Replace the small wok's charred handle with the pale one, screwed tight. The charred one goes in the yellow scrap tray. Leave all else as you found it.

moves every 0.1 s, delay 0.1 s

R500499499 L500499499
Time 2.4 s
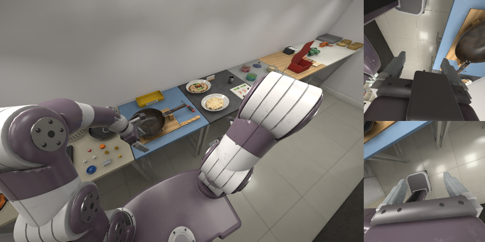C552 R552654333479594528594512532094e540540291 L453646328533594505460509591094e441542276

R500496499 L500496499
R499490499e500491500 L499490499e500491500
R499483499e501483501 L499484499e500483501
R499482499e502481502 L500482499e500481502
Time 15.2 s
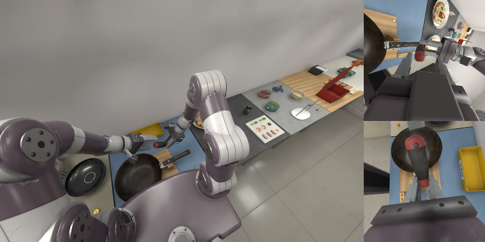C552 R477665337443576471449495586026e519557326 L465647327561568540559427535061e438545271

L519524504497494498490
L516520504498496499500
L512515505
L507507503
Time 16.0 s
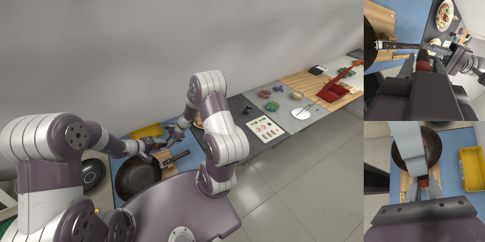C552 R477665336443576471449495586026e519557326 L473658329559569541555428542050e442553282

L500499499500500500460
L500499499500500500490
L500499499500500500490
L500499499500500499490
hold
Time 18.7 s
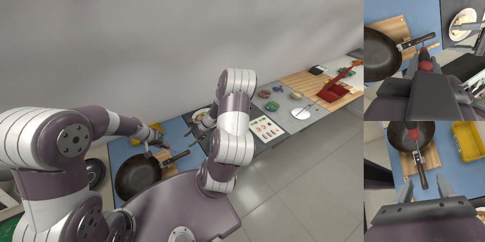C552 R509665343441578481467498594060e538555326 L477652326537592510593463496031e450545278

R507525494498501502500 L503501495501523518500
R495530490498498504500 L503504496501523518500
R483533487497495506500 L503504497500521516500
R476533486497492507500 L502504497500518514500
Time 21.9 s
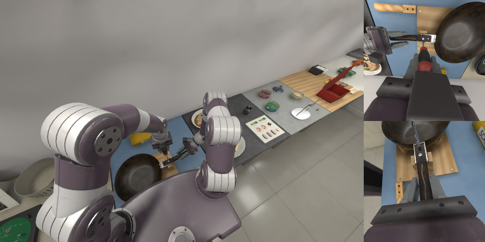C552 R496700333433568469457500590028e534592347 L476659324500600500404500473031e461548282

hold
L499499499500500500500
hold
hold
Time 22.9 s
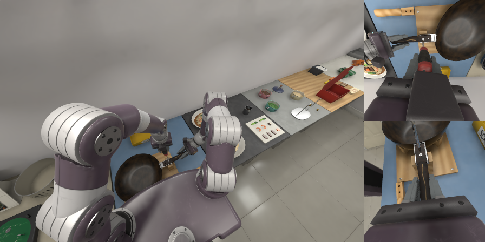C552 R497700333433568469457500590027e535592347 L477660323500600500403500477031e461548282

L500513497499497500500
L499508497500477500500
L499506494501456500500
L499505494500447500500
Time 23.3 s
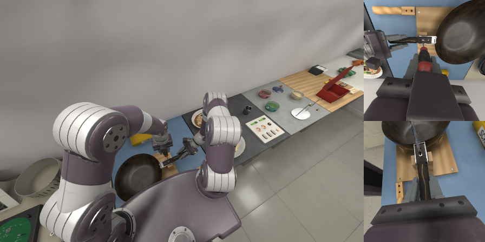C552 R497701333433568469457500590027e534592347 L477663323500600499407500464031e462550284

L500505494500445500500
L501505495499444500500
L502504495499444500500
L503504496499444500500
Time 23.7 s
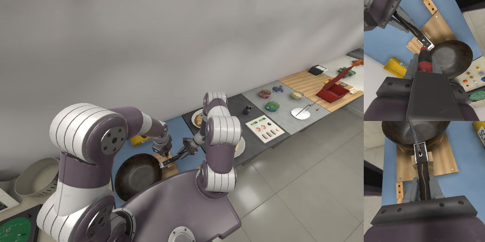C552 R497701333433568469457500591027e535592348 L477663322500600500462500407031e462549283

L503504496499445500500
L503504497499445500500
L503504498499444500500
L503504499499444500500
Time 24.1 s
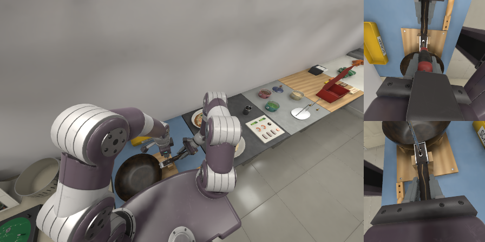C552 R497700333433568469457500590027e534592347 L479663321500600500543500409031e463549283

L503504499499445499500
L502504500499445499500
L502503500499445499500
L501503501499444499500
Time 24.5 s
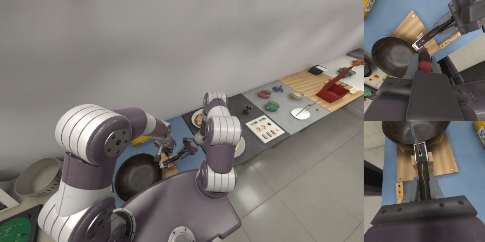C552 R497700333433568469457500590027e535592347 L480663322499600500595501470031e464550283

L501503501500444499500
L500503501500444498500
R499499499 L499503502500445498500
L498503502500444498500
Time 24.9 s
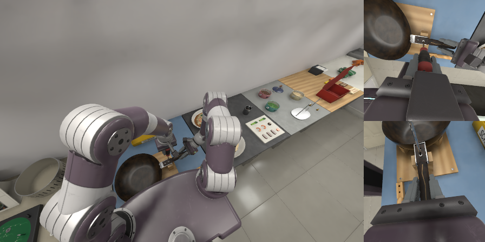C552 R497700333433568469457500590027e535592347 L481663323499600500587501550031e464551284

L498503502501445499500
L497503501501445499500
L497503501501444499500
L496503501501444499500
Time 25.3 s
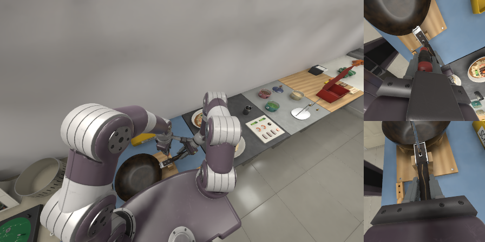C552 R497700333433568469457500590027e534592347 L480663325500600499522501598031e464551285

L495502500501444500500
L495502499501444500500
L495501498501449500500
L497496498501470500500
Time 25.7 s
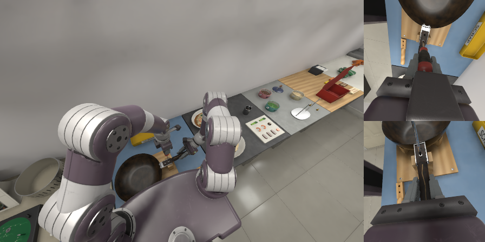C552 R496700333433568469457500590027e534592347 L478663325500600499443501582031e463551285

L499492499501497501500
L501492499500526501500
L503496499500547500500
L504498498500556500500
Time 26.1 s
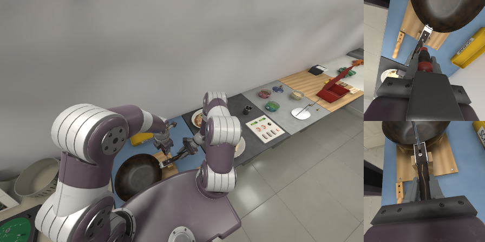C552 R497700333433568469457500590027e535592347 L478661325500600500436500576031e462550283

L504499498500557500500
L503499497500558499500
L503499496500558499500
L502499495500558500500
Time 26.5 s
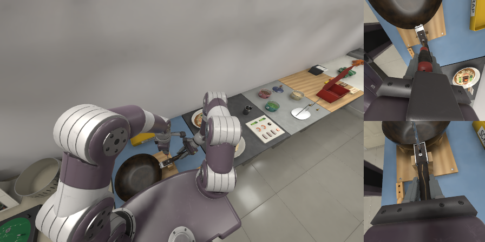C552 R496700333433568469457500590027e534592347 L480661324500600500515500599031e463550283

L501499495500558500500
L501499494500558500500
L500499494500557500500
L499500494500558500500
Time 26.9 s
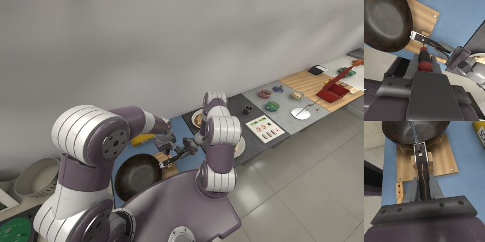C552 R496700333433568469457500590027e534592347 L481661323500600500586500552031e463550282

L498500495500558500500
L497499495500558500500
L496499495500558500500
L495499496501558500500
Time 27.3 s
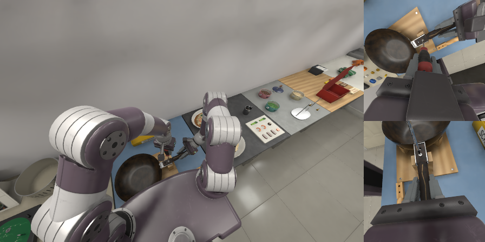C552 R497700333433568469457500590027e534592347 L480661321500600499595499468031e463549281

L495499497501558500500
L495499498500557501500
L495499499500558501500
L495499500501558500500
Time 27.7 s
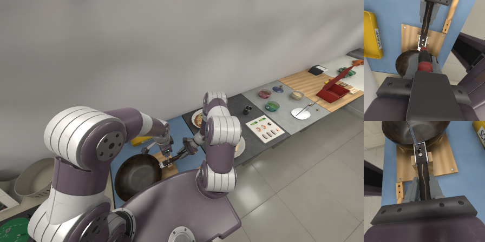C552 R497700333433568469457500590027e535592347 L479661321500600499537499407031e462549280

L496499501501558500500
L496499501500558500500
L497499501500554500500
L498499500501533500500
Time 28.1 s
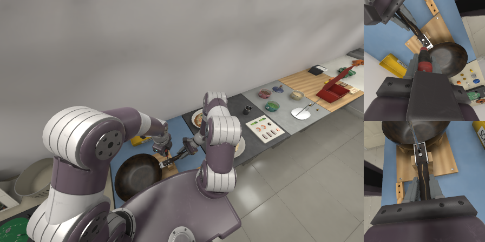C552 R497700333433568469457500590027e535592347 L477661321500600499452499412031e461549281

L499499499501512500500
L500499498500502500500
hold
L500500499
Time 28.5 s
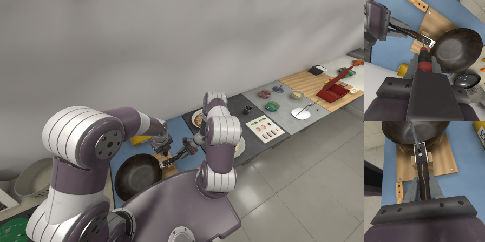C552 R497700333433568469457500590027e535592347 L477661322500600500428500431031e461549281

L500505499
L501509498500496500500
L501507497500476500500
L501503496500454500500
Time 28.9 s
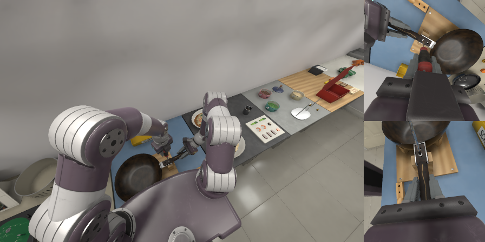C552 R497700333433568469457500590027e535592347 L477663322500600500430500429031e462550282

L502503496500444500500
L502503496500441499500
L502503497500440499500
L502503498500440500500
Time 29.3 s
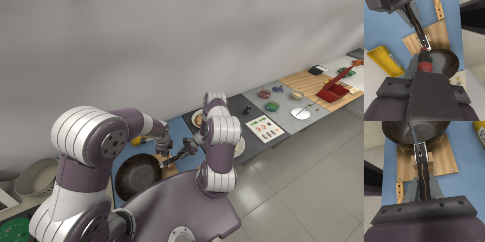C552 R496701333433568469457500590027e534592347 L478663321500600500498500400031e462550282

L503502498499440500500
L503502499499441500500
L502502500499441499500
L502502500500441499500
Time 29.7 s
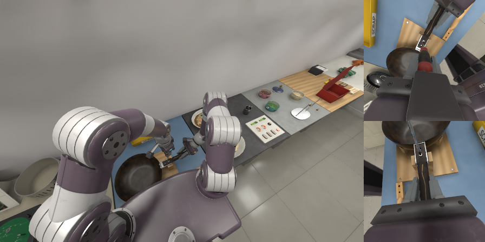C552 R496701333433568469457500590027e534592347 L480663321499600500576500435031e463550282

L501502500500441499500
L501502501500440499500
L500502501500440499500
L499502501500441499500
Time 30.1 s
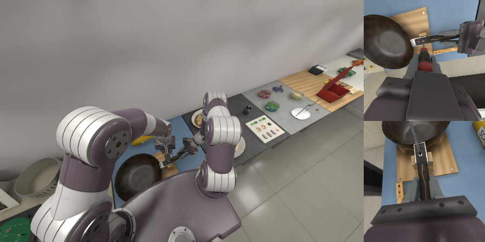C552 R497700333433568469457500590027e534592347 L480663323499600500598501518031e464551283

L499502502500441498500
L498502502500441498500
L497502501501441499500
L497502501501440499500
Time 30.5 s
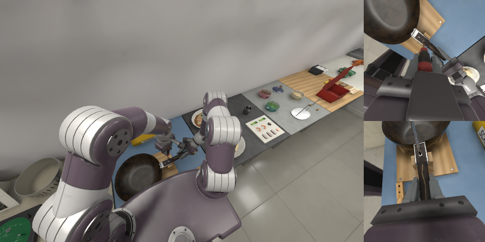C552 R497700333433568469457500590027e535592347 L480663324500600499549501587031e463552284

L496502500501440500500
L496502500501440500500
L496502499501440500500
L496501498501445500500
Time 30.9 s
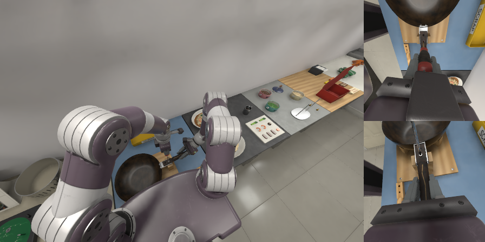C552 R496700333433568469457500590027e534592347 L479663325500600499464501593031e463552284

L497497498501468500500
L498492499501496500500
L500492499501526500500
L502496499500547500500
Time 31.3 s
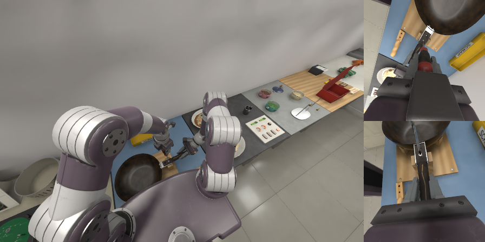C552 R497700333433568469457500590027e535592347 L478662324500600500426500567031e462551282

L503498498500556500500
L504499498500557500500
L503499497500557500500
L502499496500558500500
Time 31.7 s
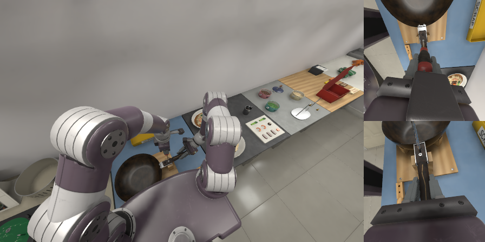C552 R497700333433568469457500590027e534592347 L479661324500600500494500600031e462550282

L502499496500558500500
L501499496500558500500
L500499495500558500500
L500499495500558500500
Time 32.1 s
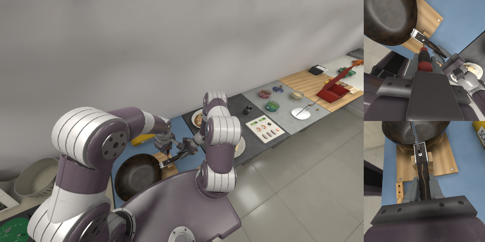C552 R496700333433568469457500590027e534592347 L480661323500600499572500569031e463550281

L499499495500558500500
L498499495500558500500
L497499495500558500500
L497499495500558500500
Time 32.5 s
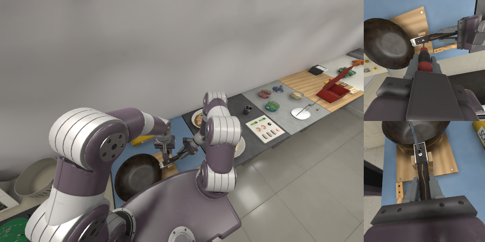C552 R497700333433568469457500590027e534592347 L480661322500600499599500489031e463550281

L497500496500558500500
L496499497501557500500
L496499498501558500500
L496499499500558500500
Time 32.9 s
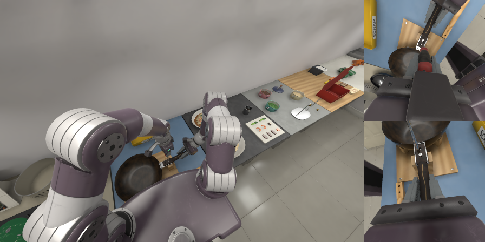C552 R497700333433568469457500590027e534592347 L479661321500600499556499417031e462550280

L496499500500558501500
L496499500501558500500
L497499500501558500500
L497499501500554500500
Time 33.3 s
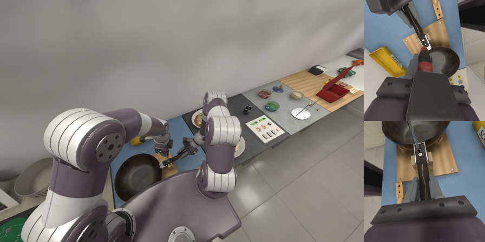C552 R497700333433568469457500590027e534592347 L478661321500600499472499404031e461550280

L498499500500534500500
L499499499501513500500
hold
L500499498500500500500
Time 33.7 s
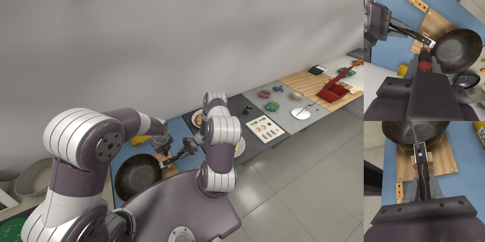C552 R497700333433568469457500590027e535592347 L477661322500600500428500431031e461550280

hold
L499500499
L499504499
L500509498500496500500
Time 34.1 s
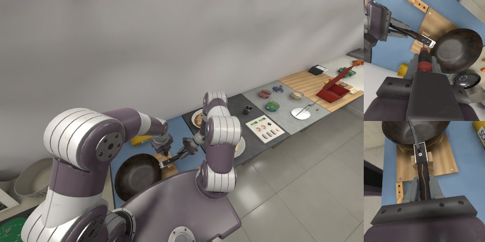C552 R497700333433568469457500590027e534592347 L477661322500600500428500431031e461550280

L501507497500476500500e503501506
Re500500500 L501502495500454500500e503499503
L501502495500443500500
L501502496499441500500
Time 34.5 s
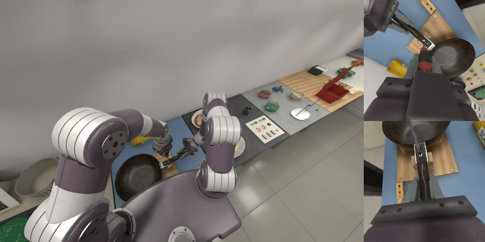C552 R496702333433568469457500590027e534593347 L478664322500600500456500410031e462551282

L502502497499441500500
L503502497499440500500
L503502498500441499500
L502502499500441499500
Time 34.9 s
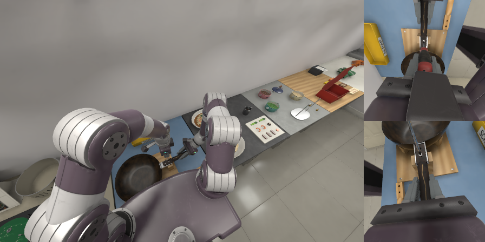C552 R497702333433568469457500590027e534593347 L479664321500600500541500409031e463551282

L502502500499440499500
L502502500499440499500
L502502500499441499500
L501502501499441499500
